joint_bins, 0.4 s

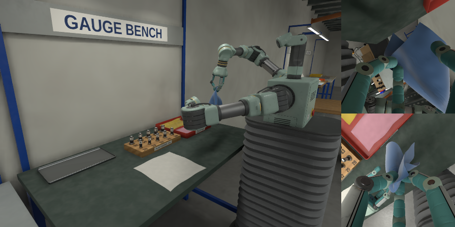R joints 126 17 -98 98 -98 104 28, 458 -22 1180, 18 0 -98, -93 -32 -17, 5, tips 0 -8 146, 8 7 147, -9 8 147. L joints 75 59 -83 119 -67 45 26, 421 80 1023, 1 -89 -46, 100 1 1, 40, tips 0 63 146, 9 -5 147, -9 -5 147. Torso joints 373. Base. Camera -192 1156 1372, 64 -72 -26, -75 -67 0

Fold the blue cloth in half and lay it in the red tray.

128 129 129 130 126 128 149 0 128 128 128 128 128 128 128 128 128 128 128 128 128 128 128 128 70 128 128 128 128 128 128 128 128 128 128 128 128 128
